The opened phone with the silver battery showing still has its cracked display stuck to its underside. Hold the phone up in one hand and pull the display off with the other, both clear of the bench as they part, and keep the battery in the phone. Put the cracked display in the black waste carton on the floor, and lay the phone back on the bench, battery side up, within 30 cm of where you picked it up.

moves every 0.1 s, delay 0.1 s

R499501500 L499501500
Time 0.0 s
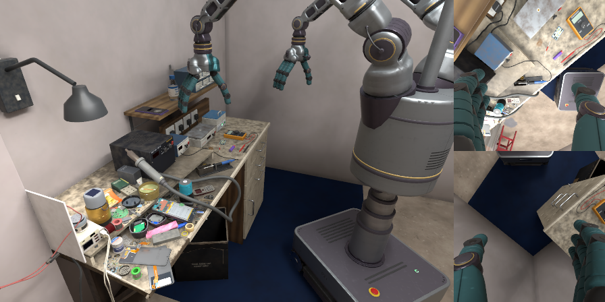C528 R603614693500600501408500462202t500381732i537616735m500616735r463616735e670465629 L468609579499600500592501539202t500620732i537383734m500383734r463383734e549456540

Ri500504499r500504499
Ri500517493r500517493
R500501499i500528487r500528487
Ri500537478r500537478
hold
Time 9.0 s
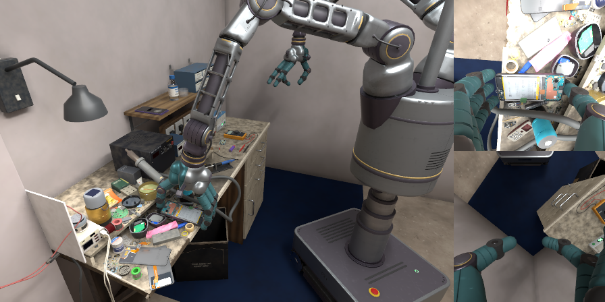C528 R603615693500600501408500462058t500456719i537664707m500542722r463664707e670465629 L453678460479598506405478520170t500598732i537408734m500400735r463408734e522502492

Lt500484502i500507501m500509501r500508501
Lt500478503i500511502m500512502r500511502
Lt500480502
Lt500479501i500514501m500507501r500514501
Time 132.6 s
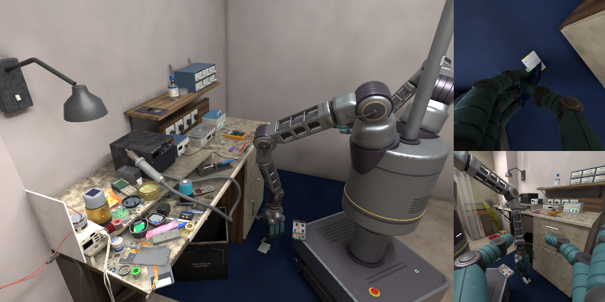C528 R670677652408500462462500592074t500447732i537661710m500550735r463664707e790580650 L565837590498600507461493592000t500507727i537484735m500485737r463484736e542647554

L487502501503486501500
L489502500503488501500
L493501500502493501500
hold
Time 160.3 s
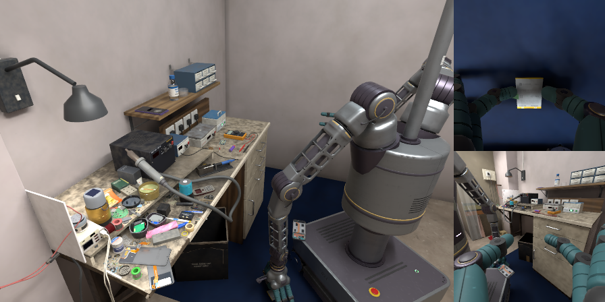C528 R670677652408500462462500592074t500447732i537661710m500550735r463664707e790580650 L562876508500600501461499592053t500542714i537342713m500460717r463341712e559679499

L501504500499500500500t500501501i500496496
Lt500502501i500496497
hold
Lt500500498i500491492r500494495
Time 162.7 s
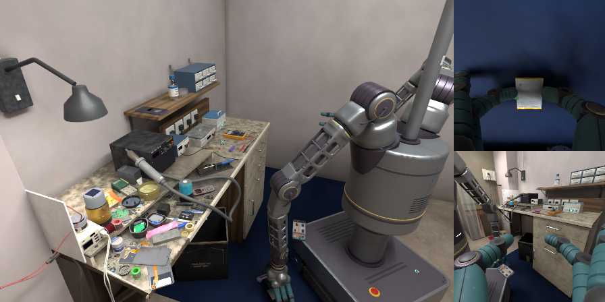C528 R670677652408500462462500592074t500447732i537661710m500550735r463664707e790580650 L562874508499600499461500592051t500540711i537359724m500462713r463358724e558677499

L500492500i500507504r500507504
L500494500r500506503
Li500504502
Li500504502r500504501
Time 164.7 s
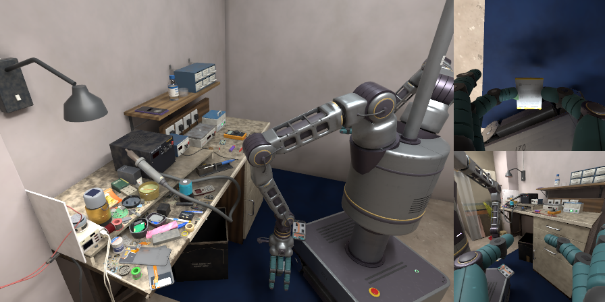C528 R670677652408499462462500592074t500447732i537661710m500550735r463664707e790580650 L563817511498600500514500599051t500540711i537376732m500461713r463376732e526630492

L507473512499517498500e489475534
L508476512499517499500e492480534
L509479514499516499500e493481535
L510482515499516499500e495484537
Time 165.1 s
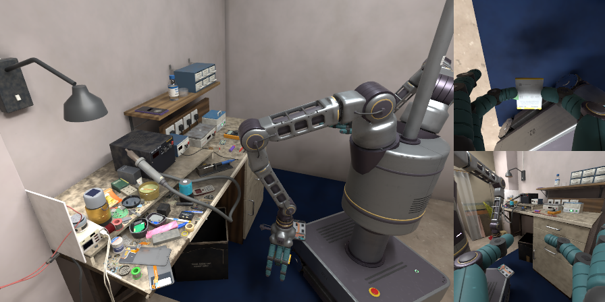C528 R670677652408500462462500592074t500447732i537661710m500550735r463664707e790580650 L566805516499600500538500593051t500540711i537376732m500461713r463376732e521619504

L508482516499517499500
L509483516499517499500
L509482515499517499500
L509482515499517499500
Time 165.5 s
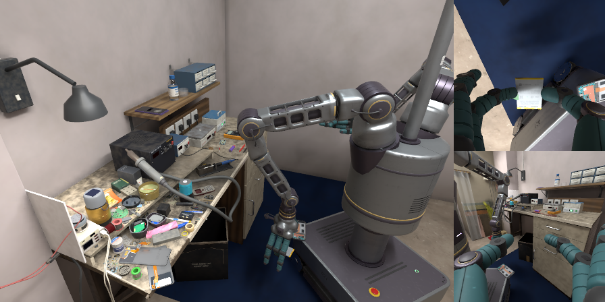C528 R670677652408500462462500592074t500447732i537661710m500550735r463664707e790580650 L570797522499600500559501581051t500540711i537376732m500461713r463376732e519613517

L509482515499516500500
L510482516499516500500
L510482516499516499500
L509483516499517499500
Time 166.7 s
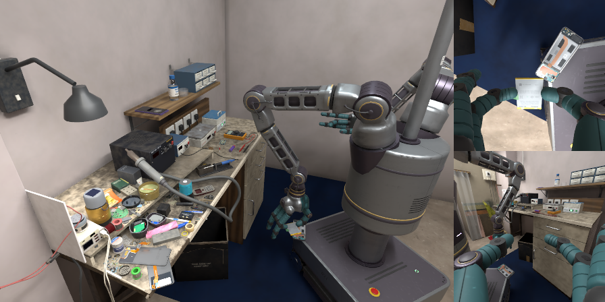C528 R670677652408500462462500592074t500447732i537661710m500550735r463664707e790580650 L586782547499600500598501522051t500540711i537376732m500461713r463376732e531601565

L523508534500516500500
L523508534500517500500
L523508533500517500500
L523508533499516500500
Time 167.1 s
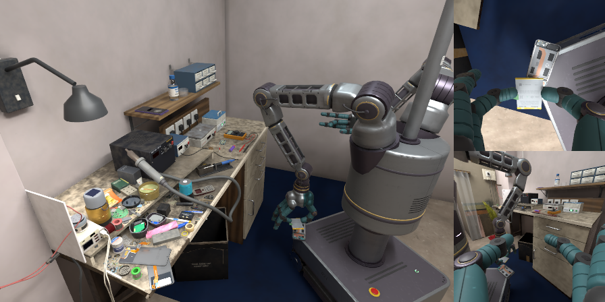C528 R670677652408500462462500592074t500447732i537661710m500550735r463664707e790580650 L596785560499600500600501498051t500540711i537376732m500461713r463376732e544603586

L521510530500515500500
L517513525500512500500
L512517517500508500500
L506519510500505500500
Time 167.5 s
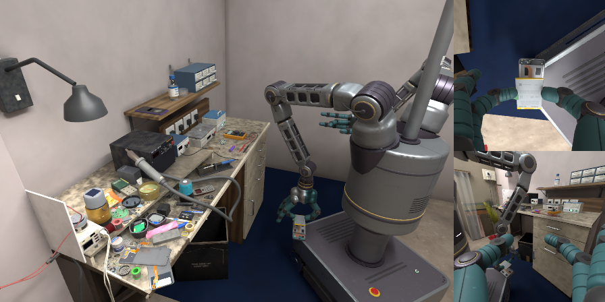C528 R670677652408500462462500592074t500447732i537661710m500550735r463664707e790580650 L604789571498600500598501480051t500540711i537376732m500461713r463376732e560605602

L503519504
L500519502
L500519500
L499519500
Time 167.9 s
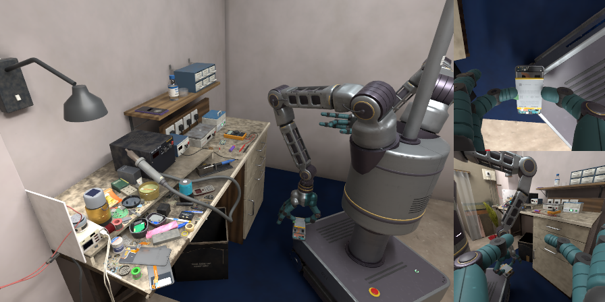C528 R670677652408500462462500592074t500447732i537661710m500550735r463664707e790580650 L605797574498600500597502475051t500540711i537376732m500461713r463376732e566611604

L499514500
L500507500
L500502500
hold
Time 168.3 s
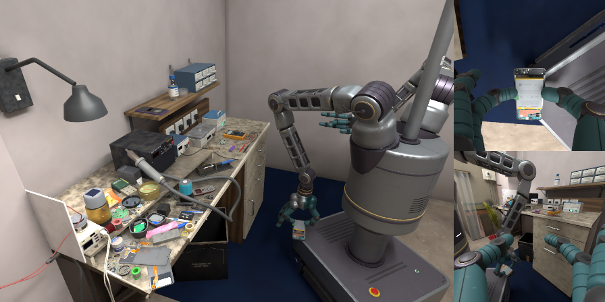C528 R670677652408500462462500592074t500447732i537661710m500550735r463664707e790580650 L605802574498600500597501476051t500540711i537376732m500461713r463376732e566616603

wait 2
L500503500
L500504500
L500505500
L499505500
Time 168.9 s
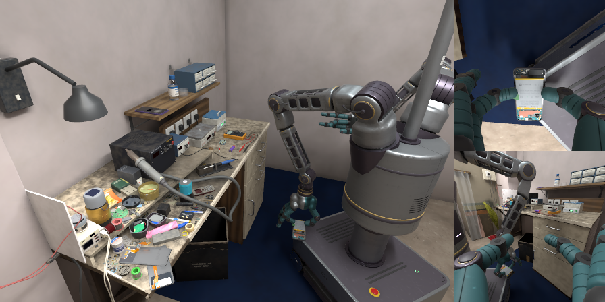C528 R670677652408500462462500592074t500447732i537661710m500550735r463664707e790580650 L606802574498600500597502476051t500540711i537376732m500461713r463376732e566617603

L499505500499500499500
L500505500
hold
hold
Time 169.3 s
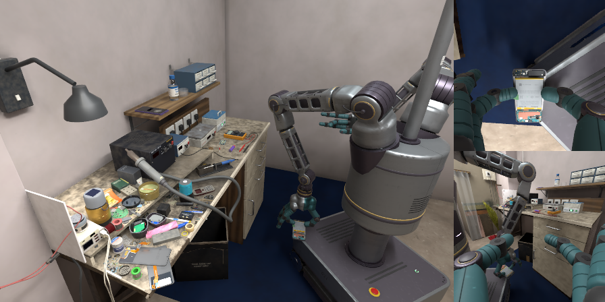C528 R670677652408500462462500592074t500447732i537661710m500550735r463664707e790580650 L606804573499600499597501476051t500540711i537376732m500461713r463376732e566618603

hold
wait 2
L499500500
hold
hold
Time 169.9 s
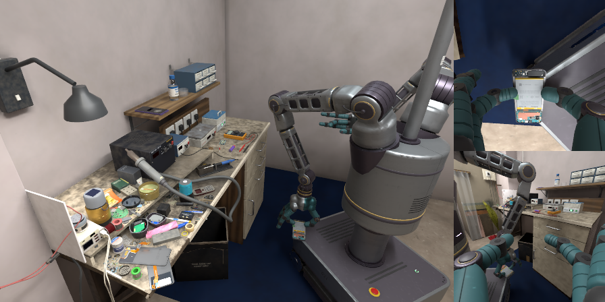C528 R670677652408500462462500592074t500447732i537661710m500550735r463664707e790580650 L606804573499600499597501476051t500540711i537376732m500461713r463376732e566618603

hold
L500502501
hold
hold
Lt500497498m500504498
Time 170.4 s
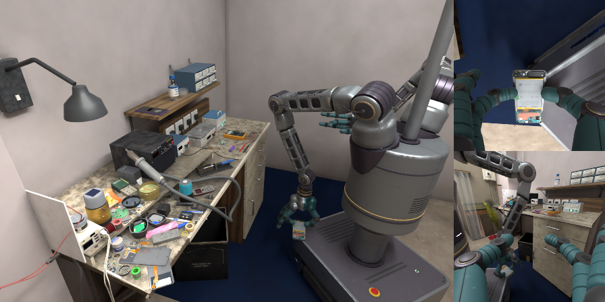C528 R670677652408500462462500592074t500447732i537661710m500550735r463664707e790580650 L606804574499600499597501476051t500540711i537376732m500461713r463376732e566618603

Lt500499499m500502499
Lt500500501m500500501
Lt500501503m500499504
Lt500503506m500497506
Lt500502504i500483492m500498504r500483492
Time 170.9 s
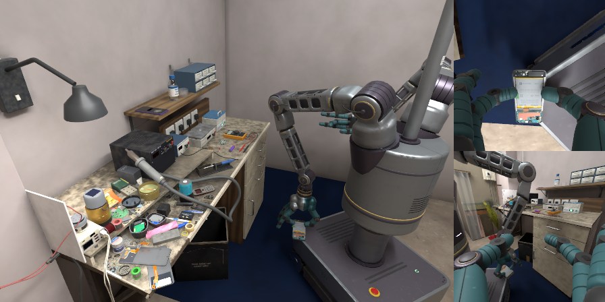C528 R670677652408500462462500592074t500447732i537661710m500550735r463664707e790580650 L606804574499600499597501476051t500541711i537376732m500461714r463376732e567618603

Lt500503504i500481490r500480490
Lt500505502i500482490r500482490
Lt500504500m500497502
L500503500
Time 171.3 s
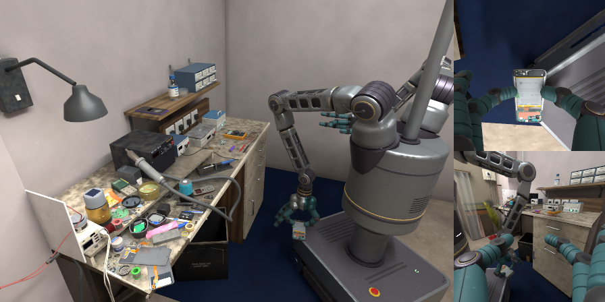C528 R670677652408500462462500592074t500447732i537661710m500550735r463664707e790580650 L606804574499600499597501476051t500540715i537361725m500461718r463360725e566617603

Lt500506501
L500502500i500499500
Lt500504502m500498501
Lt500502502m500498501
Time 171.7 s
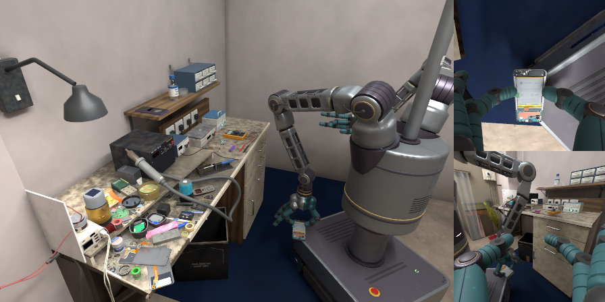C528 R670677652408500462462500592074t500447732i537661710m500550735r463664707e790580650 L605804574499600499597501476055t500543715i537356721m500460718r463355721e566617603

Lt500499501
L500501500
L500494500t500498500
L500486500500501500500m500498501
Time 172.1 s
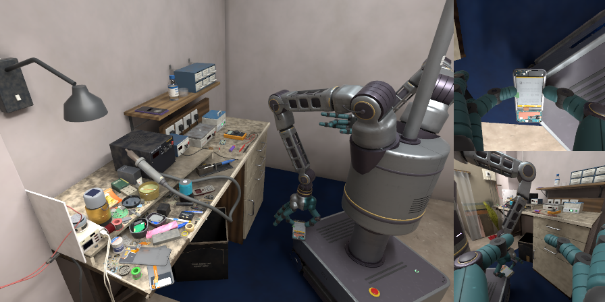C528 R670677652408500462462500592074t500447732i537661710m500550735r463664707e790580650 L606804574499600499597501476058t500545717i537355721m500459719r463355721e566617603

L499482500500503500500i500494496m500500499r500494496
L500484499500506500500i500488491m500501499r500488491
L499490497500512500500t500499499i500485489r500485489
L499495496499517499500i500487490r500488490
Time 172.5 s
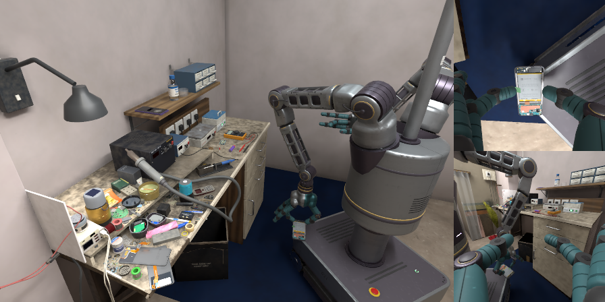C528 R670677652408500462462500592074t500447732i537661710m500550735r463664707e790580650 L605797574498600500596501471058t500544717i537350718m500458719r463350718e566611605

L498498495499519499500i500492493m500501500r500492494
L498498496499519500500i500496496r500495496
L498497495500520500500
L499497496500520500500
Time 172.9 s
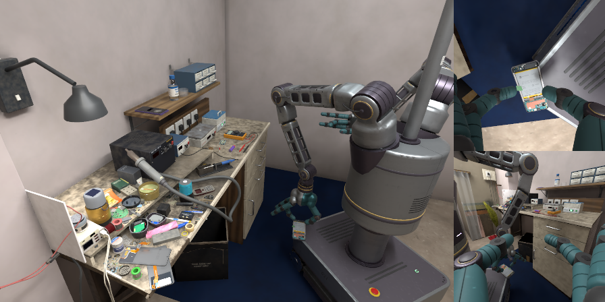C528 R670677652408500462462500592074t500447732i537661710m500550735r463664707e790580650 L605795572499600500585501448056t500543716i537338708m500459719r463336707e571609609

L499497496499520500500i500499499r500499499
L499498496499519500500
L498497496499519500500
L497497495500519500500
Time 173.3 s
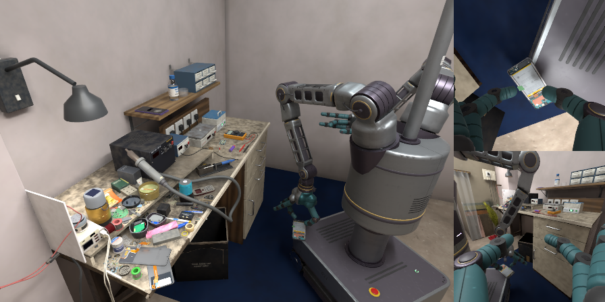C528 R670677652408500462462500592074t500447732i537661710m500550735r463664707e790580650 L605793571500600500566500425056t500543716i537336707m500459719r463338709e578607613

L498497497500519500500
L498498496500519501500
L499498497500520501500
L499497496499520500500e529499513
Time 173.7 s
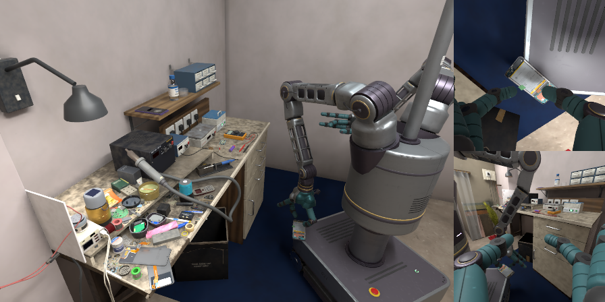C528 R670677652408500462462500592074t500447732i537661710m500550735r463664707e790580650 L604791569500600501543501410056t500543716i537336706m500459719r463338709e585607617

L498497496499519500500
L498497496499519501500
L498497496500519501500
L498498496500519500500
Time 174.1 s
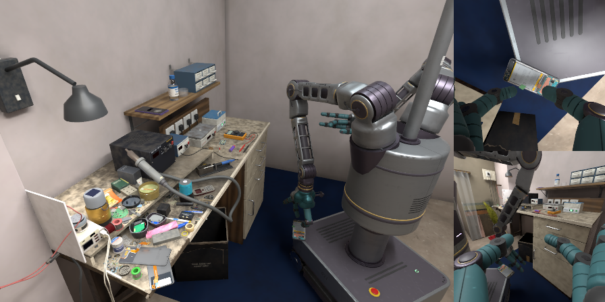C528 R670677652408500462462500592074t500447732i537661710m500550735r463664707e790580650 L604790567500600500518500402056t500543716i537336706m500459719r463338709e594606621

L498498496500519500500
L498498496499519500500
L499498497499516501500
L499499498500511501500
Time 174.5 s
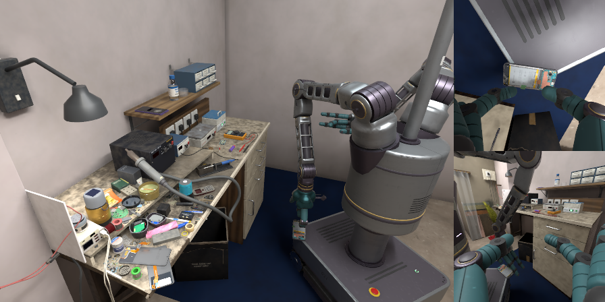C528 R670677652408500462462500592074t500447732i537661710m500550735r463664707e790580650 L603788566500600501490501401056t500543716i537336706m500459719r463338709e602607624

L500500499500505500500
L499501500500502500500
hold
hold
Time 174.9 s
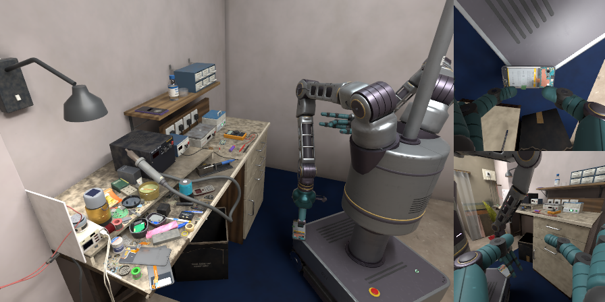C528 R670677652408500462462500592074t500447732i537661710m500550735r463664707e790580650 L603788565500600500475500403056t500543716i537336706m500459719r463338709e607608625

hold
Lt500510508i500506506m500490507r500504503
Lt500534518i500521516m500467516r500516512
Lt500555519i500535523m500449517r500526518
Lt500559510i500535521m500438509r500531517
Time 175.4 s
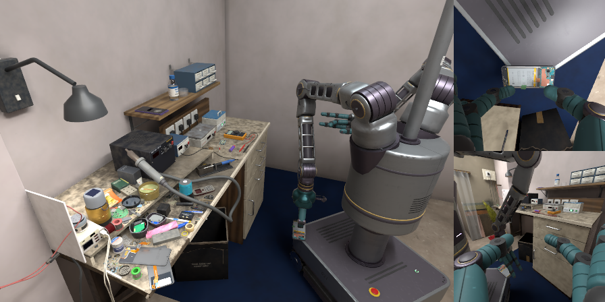C528 R670677652408500462462500592074t500447732i537661710m500550735r463664707e790580650 L603788565500600500475500403077t500553723i537342712m500448726r463346715e607608625

Lt500548500i500527513m500456501r500520509
Li500516507
Li500509503m500491498r500507501
Lt500503499
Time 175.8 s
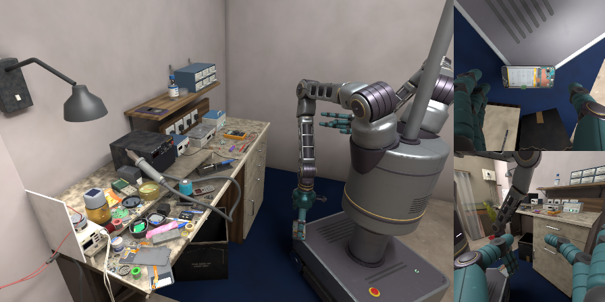C528 R670677652408500462462500592074t500447732i537661710m500550735r463664707e790580650 L603788565500600500475500403200t500615733i537379733m500387736r463378733e607608625

Lt500502499
L500502500t500495500i500503501m500502500r500504501
L500507501t500490500i500508500m500508500r500509500
L500514502t500488500i500512500m500512500r500512500
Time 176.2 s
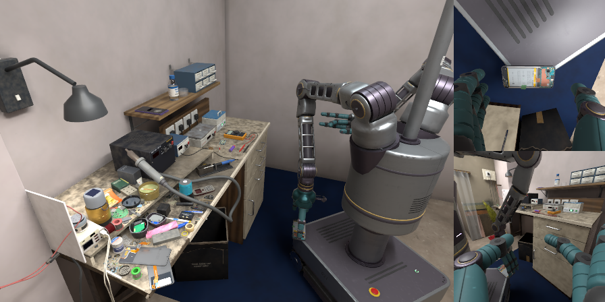C528 R670677652408500462462500592074t500447732i537661710m500550735r463664707e790580650 L603788565500600500475500403202t500618732i537384734m500384735r463383734e607608625

L499517503t500490500i500511500m500511500r500511500
L500517503t500501500i500499500m500499500r500499500
L500516503t500500501i500499500m500499500r500499500
L500516502t500502500i500504500m500503500r500504500
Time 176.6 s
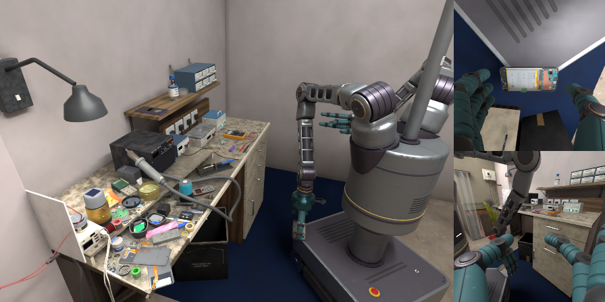C528 R670677652408500462462500592074t500447732i537661710m500550735r463664707e790580650 L603793566500600500476500403180t500606732i537396735m500397735r463396735e607612624

L500515501t500497500i500504500m500504500r500504500
L500513500t500496499i500504500m500503500r500504500
L499512501501499500500i500502499m500501499r500502499
L499512500t500499500i500501500m500500499r500501500
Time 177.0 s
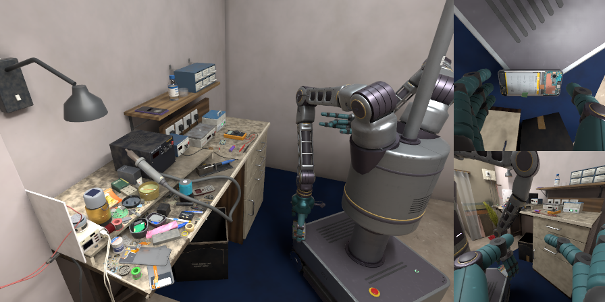C528 R670677652408500462462500592074t500447732i537661710m500550735r463664707e790580650 L603799567500600500476500403180t500606733i537398735m500398735r463397735e607617623

L500513500t500501500m500500499r500501500
L500512500t500501500i500501500m500501500r500501500
Lt500497500i500503500m500502500r500503500
L499503500t500499500i500499500r500500499
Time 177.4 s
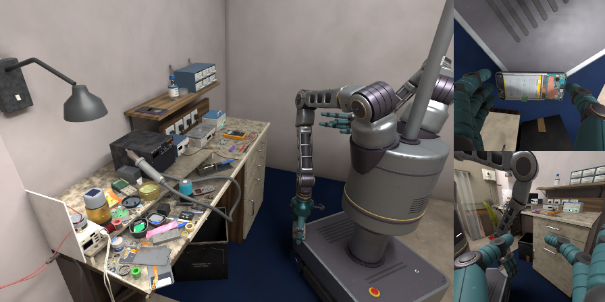C528 R670677652408500462462500592074t500447732i537661710m500550735r463664707e790580650 L603804567500600501476501403178t500605732i537399735m500399734r463399735e606621621

Lt500499499i500499500m500500501r500499500
Lm500499500
hold
L500502500
L501502500t500497500i500502500m500502500r500503500
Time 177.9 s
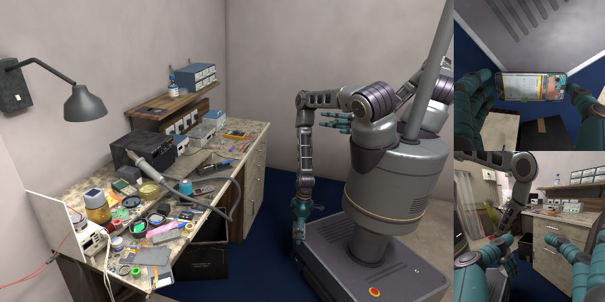C528 R670677652408500462462500592074t500447732i537661710m500550735r463664707e790580650 L603804567500600501476501403176t500603732i537399735m500399735r463399735e606622621

Lt500494500i500504500m500505500r500505500
Li500504500m500505500
Lt500501500i500504500m500505500r500505500
Li500504500m500505500r500505500
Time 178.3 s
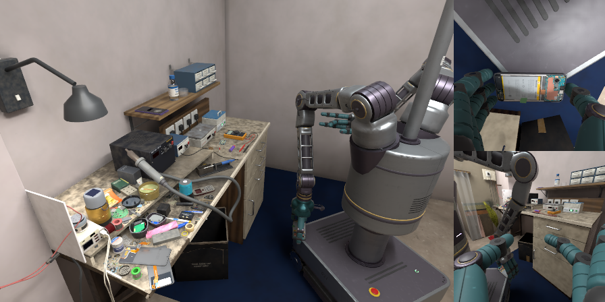C528 R670677652408500462462500592074t500447732i537661710m500550735r463664707e790580650 L603805567500600501476501403167t500599732i537403735m500403734r463403735e607622621

Li500504500m500505500r500505500
Li500505500m500506500r500505500
Li500505500m500501500r500505500
Li500505500m500499500r500505500
Li500505500r500505500
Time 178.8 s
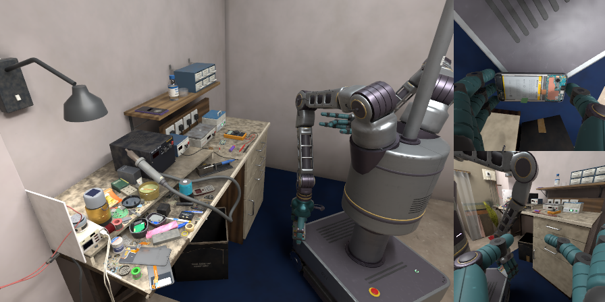C528 R670677652408500462462500592074t500447732i537661710m500550735r463664707e790580650 L603805567500600501476501403165t500602732i537408735m500408734r463409734e607622621

Li500505500r500501500
Li500505500r500499500
Lt500490501i500502500m500504500r500503500
Lt500479502i500506501m500509501r500509501
